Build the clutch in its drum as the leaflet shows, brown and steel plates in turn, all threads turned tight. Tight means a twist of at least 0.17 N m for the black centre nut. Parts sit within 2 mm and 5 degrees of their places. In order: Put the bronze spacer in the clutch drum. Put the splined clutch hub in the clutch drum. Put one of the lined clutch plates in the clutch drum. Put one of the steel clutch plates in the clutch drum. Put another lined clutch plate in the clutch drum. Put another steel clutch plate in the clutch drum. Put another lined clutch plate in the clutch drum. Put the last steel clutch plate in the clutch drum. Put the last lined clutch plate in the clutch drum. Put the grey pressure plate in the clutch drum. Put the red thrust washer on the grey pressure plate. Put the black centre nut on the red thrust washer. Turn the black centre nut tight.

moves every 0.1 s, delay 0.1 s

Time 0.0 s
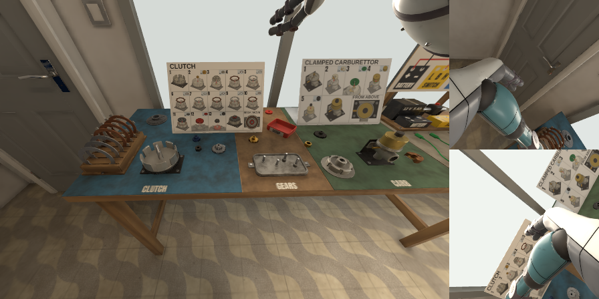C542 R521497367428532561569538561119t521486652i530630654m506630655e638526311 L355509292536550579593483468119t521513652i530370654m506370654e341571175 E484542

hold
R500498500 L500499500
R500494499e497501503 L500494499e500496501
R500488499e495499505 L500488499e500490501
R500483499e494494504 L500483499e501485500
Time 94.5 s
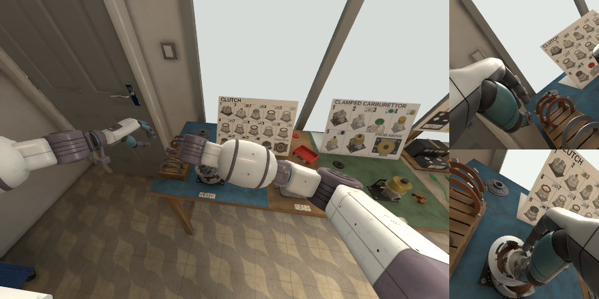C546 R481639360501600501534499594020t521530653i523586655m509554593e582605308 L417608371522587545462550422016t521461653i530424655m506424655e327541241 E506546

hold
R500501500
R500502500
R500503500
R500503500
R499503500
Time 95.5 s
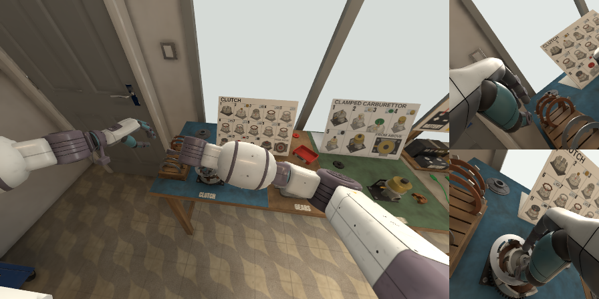C546 R481641360501600501534499594020t521530653i523586655m509554593e582606307 L417608371522587545462550422016t521461653i530424655m506424655e327541241 E506546

R500503500
R500503500
R500500500
hold
hold
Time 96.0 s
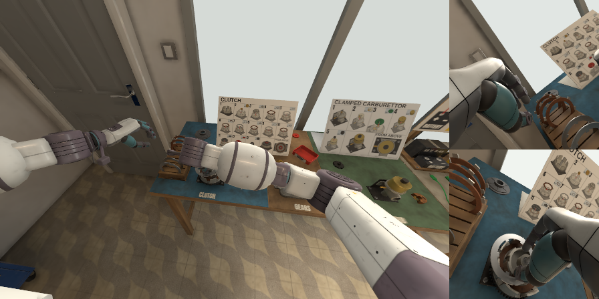C546 R481642360501600501534499594019t521530653i523586655m509554593e582606307 L417608371522587545462550422016t521461653i530424655m506424655e327541241 E506546

hold
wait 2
Re502496502
Re506485508
Re508473514
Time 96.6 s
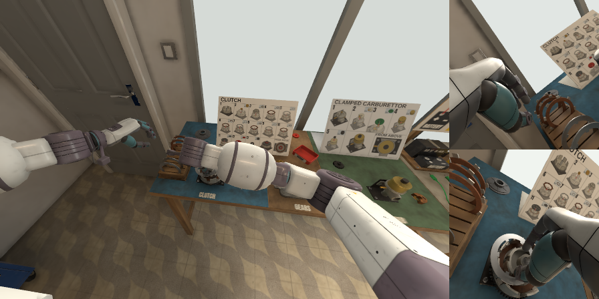C546 R481642360501600501534499594019t521530653i523586655m509554593e582606307 L417608371522587545462550422016t521461653i530424655m506424655e327541241 E506546

Re509464519
Rt500499500e508462519
Re506465516
Re504464515
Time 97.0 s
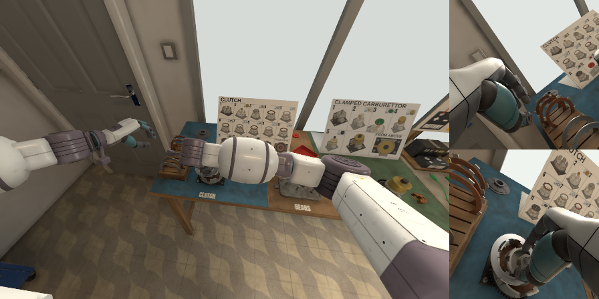C546 R481642360501600501534498594019t521530653i523587655m509554593e585593314 L417608371522587545462550422016t521461653i530424655m506424655e327541241 E506546

Re503463515
Re501462514
Re499462513
Ri500499500e497461512
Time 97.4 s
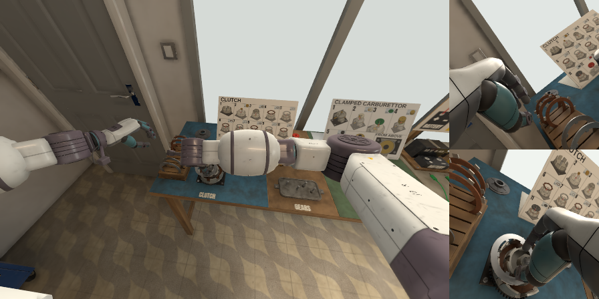C546 R481642360501600501534499594020t521530653i523587655m509554593e586578320 L417608371522587545462550422016t521461653i530424655m506424655e327541241 E506546

R500500500e496461512
R500499500e494460511
Re492461510
Re490460508
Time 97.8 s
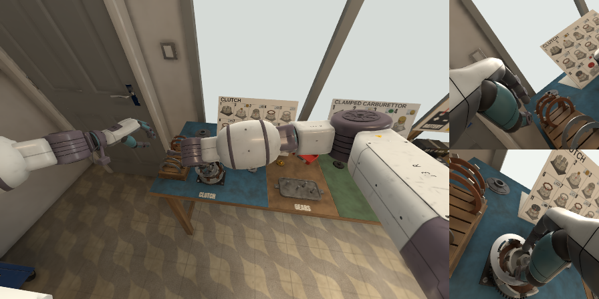C546 R481642360501600501534499594020t522530653i523586655m509554593e584562325 L417608371522587545462550422016t521461653i530424655m506424655e327541241 E506546

R499499500500500501500e488460507
R499499500e486459506
R500500500e487466505
Re492480502
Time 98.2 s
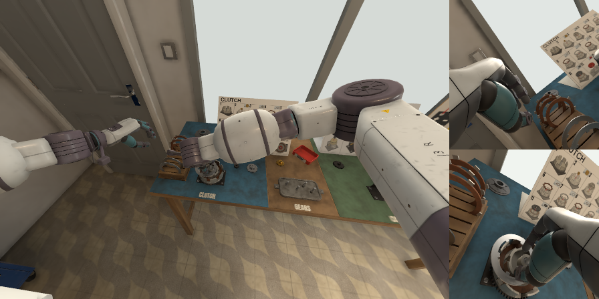C546 R481642360500600501534499594020t522530653i523586655m509554593e579546328 L417608371522587545462550422016t521461653i530424655m506424655e327541241 E506546

hold
hold
hold
R502500499500501500500
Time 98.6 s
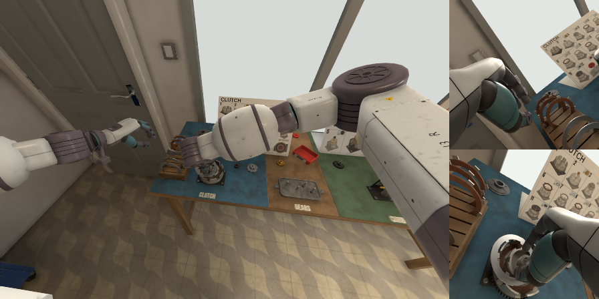C546 R481642360500600501534499594020t522530653i523586655m509554593e577541328 L417608371522587545462550422016t521461653i530424655m506424655e327541241 E506546

R503499498500502500500
R504500498500504500500
R504500498500505500500
R504500497500506500500
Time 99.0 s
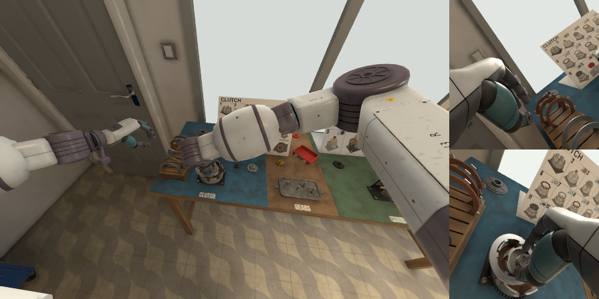C546 R482642359500600501537499593020t522530653i523586655m509554593e578541328 L417608371522587545462550422016t521461653i530424655m506424655e327541241 E506546

R503500497500506500500
R503501497500506500500
R504501497500506499500
R505501497500506499500t498498500
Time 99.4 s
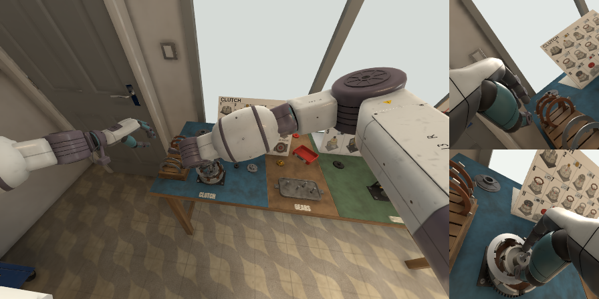C546 R484641358500600501545499589018t523531653i523586655m509554593e578543328 L417608371522587545462550422016t521461653i530424655m506424655e327541241 E506546

R505501497500506499500i500501500
R504501497500506500500t497497500
R504501498500505500500i499501500e498500501
Rt498498501i499501500
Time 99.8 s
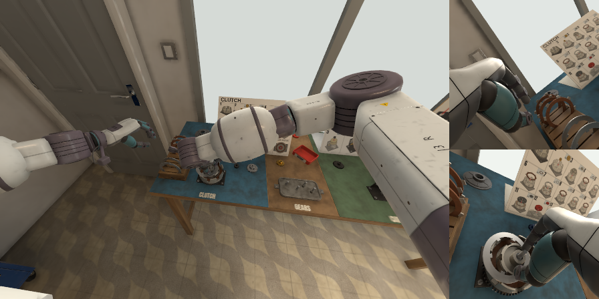C546 R485641357500600502553499585019t522530653i523586655m509554593e577544329 L417608371522587545462550422016t521461653i530424655m506424655e327541241 E506546

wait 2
Rt497498500
hold
Rt497497500
hold
R500496500
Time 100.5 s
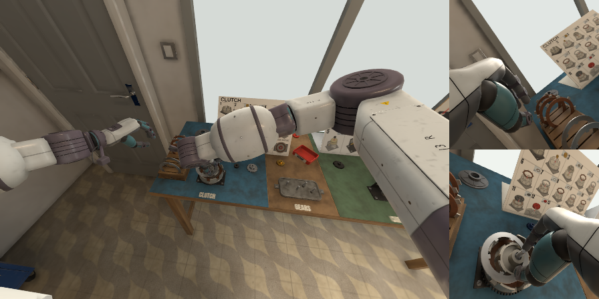C546 R486641357500600501555499584019t521530653i522586655m509554593e577543328 L417608371522587545462550422016t521461653i530424655m506424655e327541241 E506546

R499489500t499497500i500501500
R492487504500496500500t501496500i500504500
R484491507500491500500t502498500
R477497510500488500500e487493502
